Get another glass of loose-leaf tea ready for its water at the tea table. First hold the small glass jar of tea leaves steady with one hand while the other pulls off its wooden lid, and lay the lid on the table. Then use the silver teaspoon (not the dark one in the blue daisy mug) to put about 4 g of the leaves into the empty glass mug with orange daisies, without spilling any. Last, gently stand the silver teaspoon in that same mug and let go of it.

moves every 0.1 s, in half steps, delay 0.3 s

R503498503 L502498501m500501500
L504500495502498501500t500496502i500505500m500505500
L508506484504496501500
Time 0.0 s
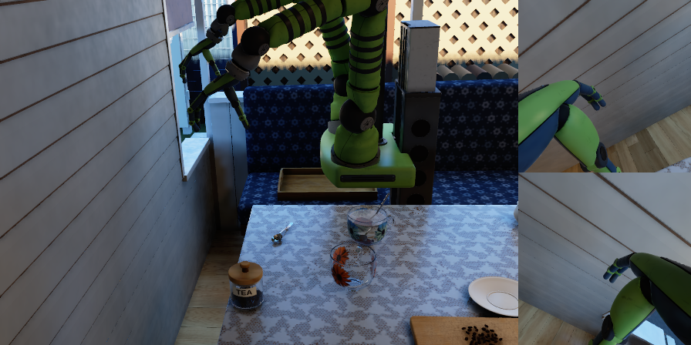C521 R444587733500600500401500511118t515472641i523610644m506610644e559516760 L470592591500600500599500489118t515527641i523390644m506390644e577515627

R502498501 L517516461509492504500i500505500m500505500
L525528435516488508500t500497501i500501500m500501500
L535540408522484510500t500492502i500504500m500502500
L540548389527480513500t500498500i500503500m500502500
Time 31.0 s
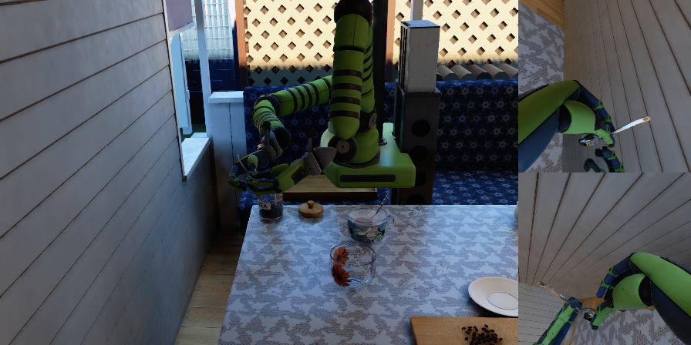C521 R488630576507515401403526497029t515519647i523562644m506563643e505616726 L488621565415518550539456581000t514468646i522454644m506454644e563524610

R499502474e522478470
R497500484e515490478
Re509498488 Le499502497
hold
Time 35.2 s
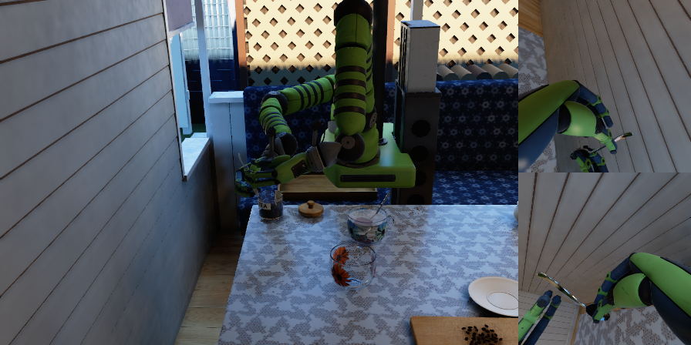C521 R489631568502515401403526502004t515526647i523546644m506545644e511612717 L489609558422514562555466577023t515478647i523441644m506440644e562526607

hold
hold
L498498506497502501500t500499500i500501500m500502500
L492498510496504500500i500502499m500502499
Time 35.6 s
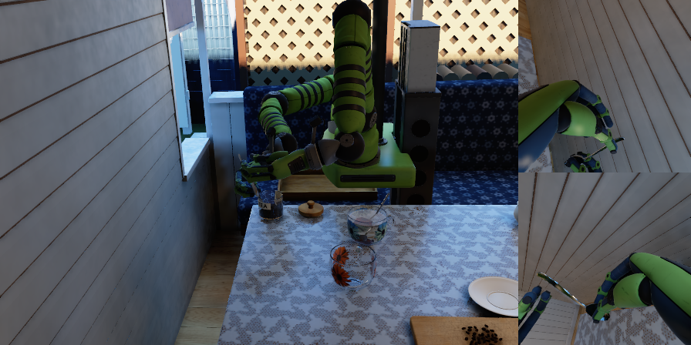C521 R489631568502515401403526502004t515526647i523546644m506545644e511612717 L489606557424513564558468575023t515478647i523441644m506440644e561527606

L485498518493506502500t501494500i499505499m500503499
L479498522493508502500t500501500i500501500m500501500
L478500524t500496500i500503499m500502499
L478500524497504501500t500501499i501498500m500499500
L484500520
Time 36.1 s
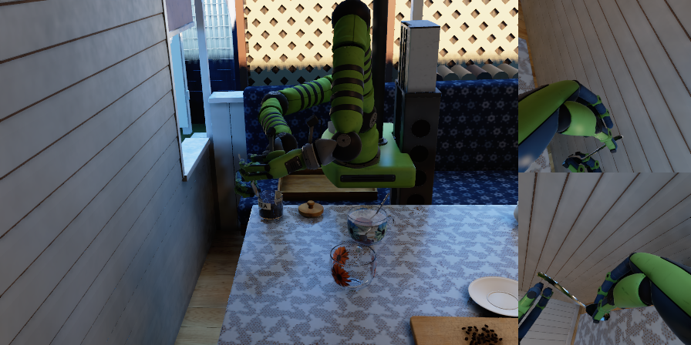C521 R489631568502515401403526502004t515526647i523546644m506545644e511612717 L487607559426515566561471574016t515475647i522444643m506443643e561527606

L491500514i500498501
Lt500501500
hold
L501496503
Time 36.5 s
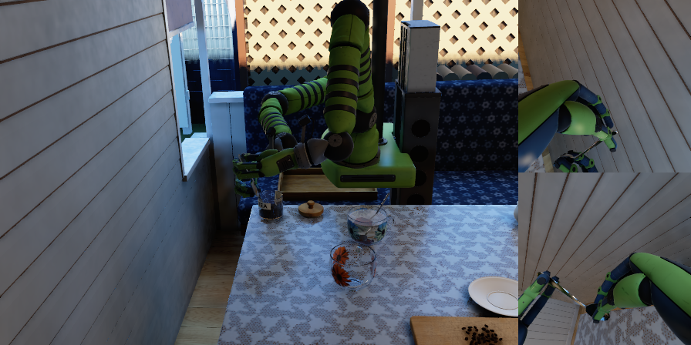C521 R489631568502515401403526502004t515526647i523546644m506545644e511612717 L483607563428515567562472573017t515475646i523442643m506442643e560526607

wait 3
Lt500497500i500503500m500502500
Ri498491495m499492495 Lt500495500i500505500m500504500
Li500505500m500504500
Lt500495499i500505500m500504500
Lt500496499i500505500m500504500
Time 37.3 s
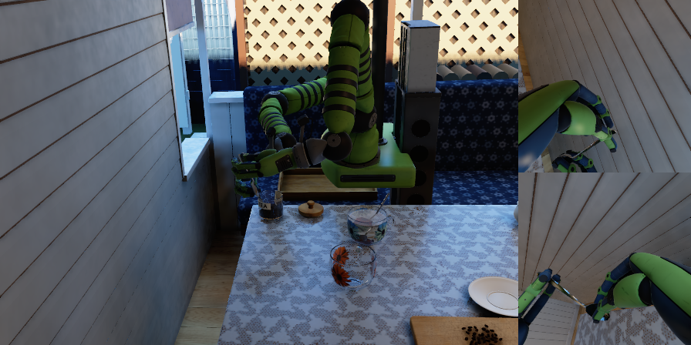C521 R489631568502515401403526502004t515526647i523546644m506545644e511612717 L483607563427515567562472573016t515475646i523444644m506443643e560526607

Lt500496499i500505500m500504500
Lt500495499i500505500m500505500
Lt500501500i500500499m500505500
Lt500501500i500500499m500505500
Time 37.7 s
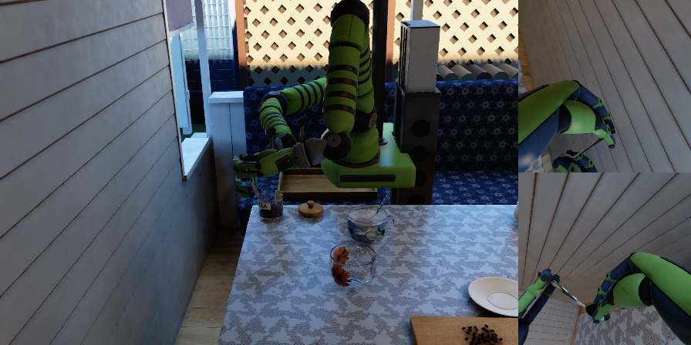C521 R489631568502515401403526502004t515526647i523546643m505544644e511612717 L483607563427515567562472573004t515468646i523450644m506448643e560526607

Lt500495500i499505498m500500499
Lt501486499i498509497m500501498
Lt501479498i497512496m500503497
Lt501479497i497512494m500505497
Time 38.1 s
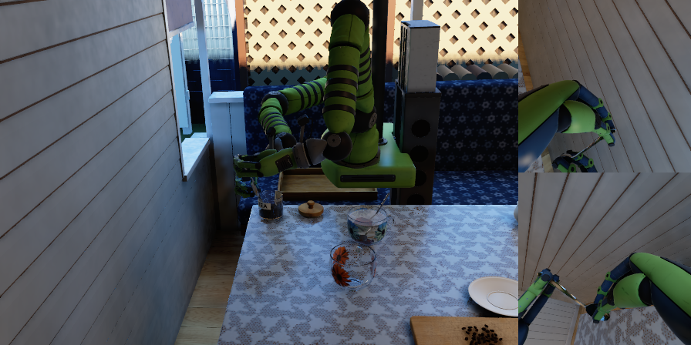C521 R489631568502515401403526502004t515526647i523546643m505544644e511612717 L483607563427515567562472573001t515467646i523452644m506451644e560526607

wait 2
R503496503t501507500i499496498m500496498 Lt502481498
R502496505t500499500i500499500m500499500
Ri500501500m500501500
Rt500499500i500502500m500502500
R502498505t500498500i500502499m500503499
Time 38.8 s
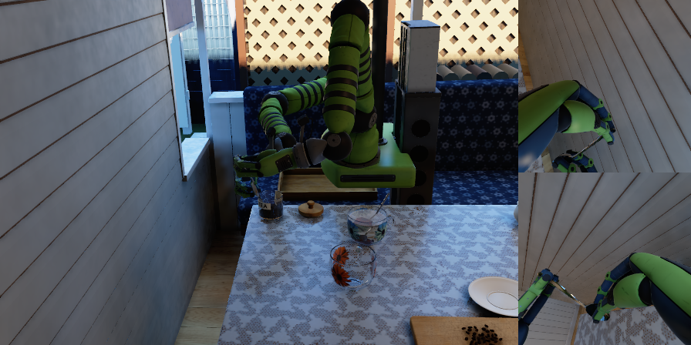C521 R489631568502515401403526502004t515526647i523546644m505545644e511612717 L483607563427515567562472573000t515464646i523452644m506451643e560526607

R502498507t500497500i500503499m500503499
R502496518t500490500i501513500m500512500
R501494530t500485499i500520500m500514499
R502492556499496504500t500481498i499522500m500518499
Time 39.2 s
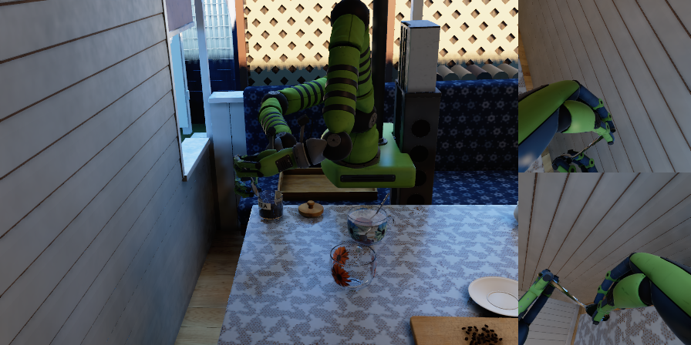C521 R489631569502515401403526502009t515524647i524549643m505547644e510612718 L483607563427515567562472573000t515464646i523452644m506451643e560526607

R504492581500494506500t500481497i499519500m500520500
R505496605502488511500t500481497i499517501m500518501 L504500501501498498500
R513502618505484515500t500483499i500517501m500519501e441496615 L506502500506494496500t504482498i497512495m499507497
R515506630505478521500t500484499i500517500m501521500e443496632 L509508499511488493500e504496506
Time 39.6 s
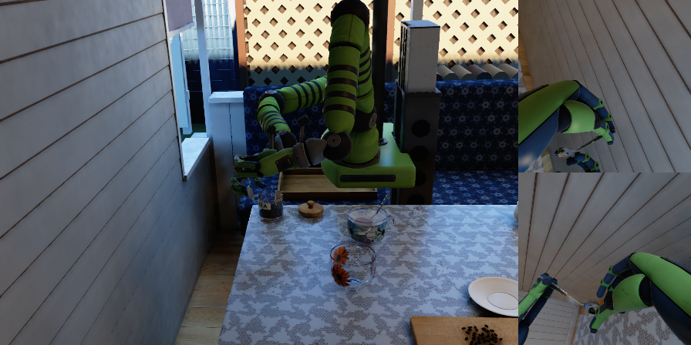C521 R489631575503515401403525501045t515507646i523570643m506564643e504611727 L483607563427515567562472573000t514464646i523452644m507450644e560526607

R519510636506474524500t500484498i500518499m501522499e451494640 L511512498516480491500
R520510640505472526500t500483496i500514500m500517500e460488645 L515514495521474489500
R522516639508472524500t500491498i500509500e469490644 L517522496525470484500
R520520627506474524500t500497499m500504500 L517522494528466483500
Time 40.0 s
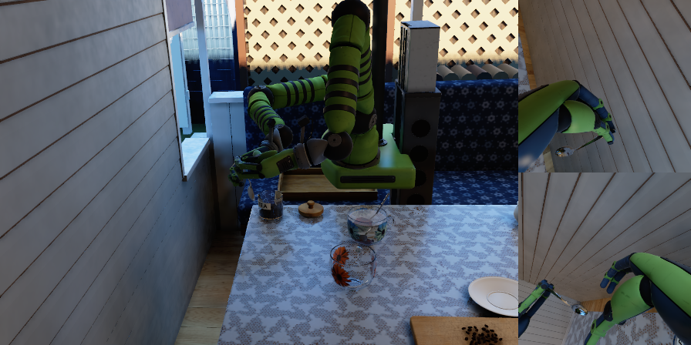C521 R491632596511518402402515491089t515486644i523592644m506590644e494610749 L483608562425514564558467575000t514464646i523452644m506450644e561525608

R518526611507476522500t500502501 L517522496528466483500
R515542585504480519500t500503501 L517522494530466484500
R510556559503484514500 L517522494530466484500
R505572532503486510500 L517520494529466481500
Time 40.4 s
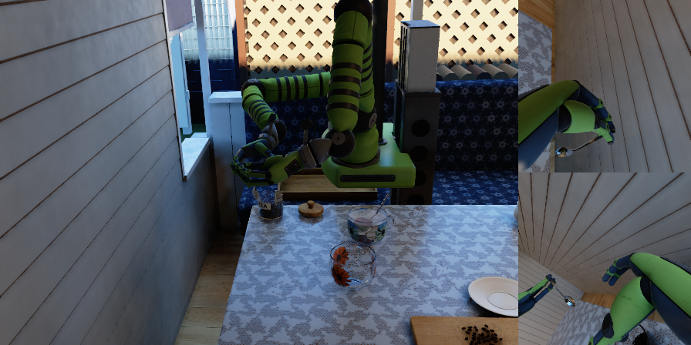C521 R495635620523524406403501476112t515476642i523603644m506603644e490609774 L485612560415513551539450577000t514464646i523452644m506450644e564523612

R501578513503490508500 L517520496529466481500
R500576504502492505500 L517520496528466483500
R502566501500494504500 L517520496530464484500
R501550503500496504500 L515520495530464484500
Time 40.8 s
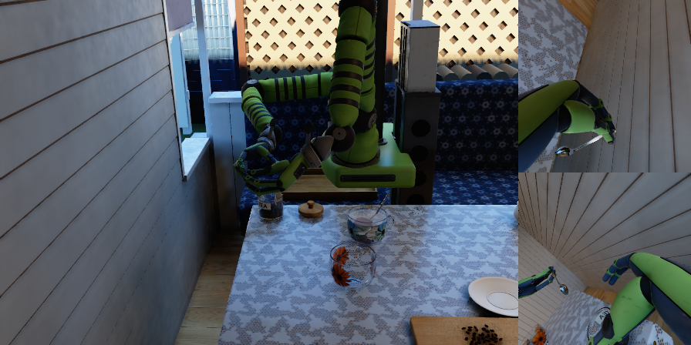C521 R497646630530529409406493467110t515478643i523603644m506604644e491617782 L488617558407514534516433572000t514464646i523452644m506450644e568520616

R502532501 L515518495530466484500
R502516501 L515518495528466483500
L515518495528468483500
L512516496525470484500
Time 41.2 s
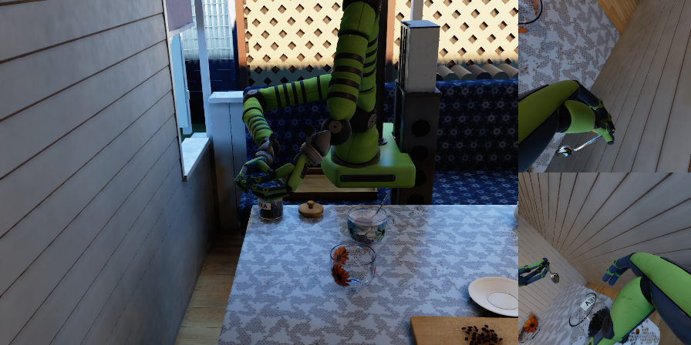C521 R497658631533530410407491463110t515478643i523603644m506604644e492626782 L490621556403520516494420560000t514464646i523452644m506450644e571518619

L510512495522474487500
L508508497517480489500
L505504498511486493500
hold
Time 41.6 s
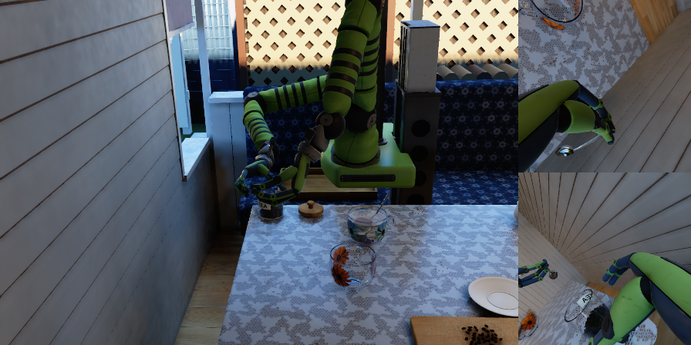C521 R497659630532531410407491463110t515478643i523603644m506604644e492627782 L492625554404528502475413542000t514464646i523452644m506450644e573517621

hold
hold
Lt505482498i497512494m500508496
hold
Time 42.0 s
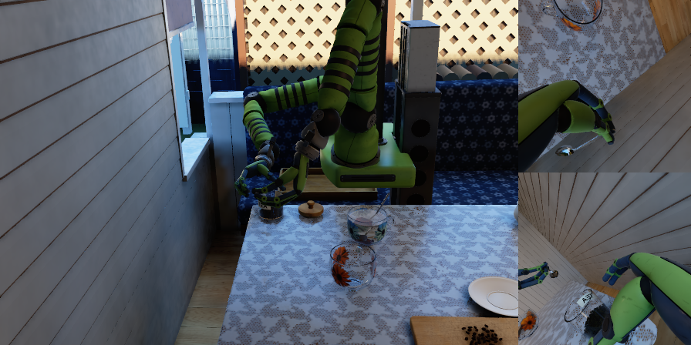C521 R497659630532531410407491463110t515478643i523603644m506604644e492627782 L493626553405532496469411534000t514464646i523452644m506450644e573517621

R502498501t500502500i500498500m500497500
R505500493t500505500i500495500m500495500
R506504483m500495500
R513510464t500504500i500496500
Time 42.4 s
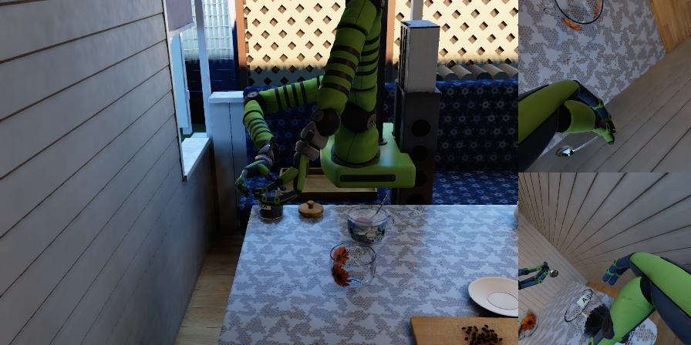C521 R497659630532531410407491463109t515479643i523603644m506603644e492627782 L493626553405532496469412534000t515464646i523453644m507450644e573517621

R520516448t500505501i500496500m500498500
R523520438t500501500i500499500m500499500e508526434
R523520440t500503501i500497500m500498500e510530440
R521516450t500499499i500501500m500499500
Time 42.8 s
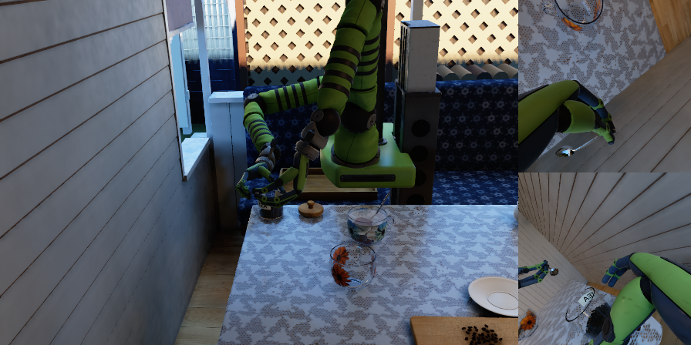C521 R499661625533531411407491463098t515485643i523597644m506598644e492628776 L493626553405532496469412534000t515464646i523453644m507450644e573517621

R517512461t500499499m500501500
R513508473m500501500
R508504484
hold
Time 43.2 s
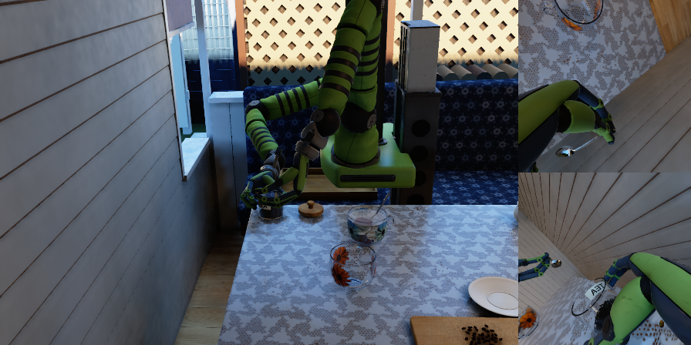C521 R502664615533531411407491463096t515486643i523597644m506597644e494633766 L493626553405532496469412534000t515464646i523453644m507450644e573517621

hold
hold
Rt500500502i500497500m500497500
Rt500506502i500492500m500492500
